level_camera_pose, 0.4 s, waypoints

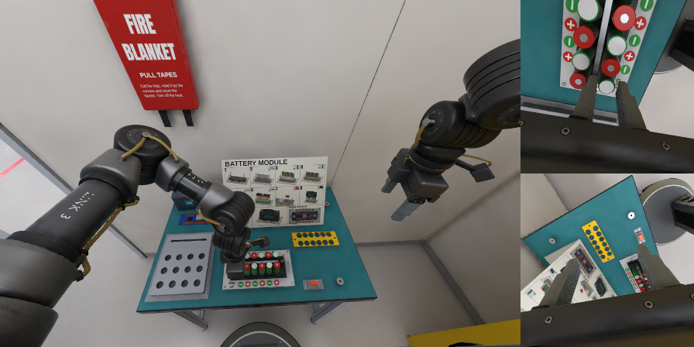R 322 364 270, 0 100 0, -19 0 -98, 74. L -69 638 213, 0 100 1, 5 1 -100, 25. Base. Head -2 45. Camera 712, 0 70 71, 100 0 0
R581591318500600500481500402074 L483660303500600501505501400025 B500500500 E500500

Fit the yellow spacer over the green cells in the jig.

R562614332500600500500500400073 L478634303500600500505500400025
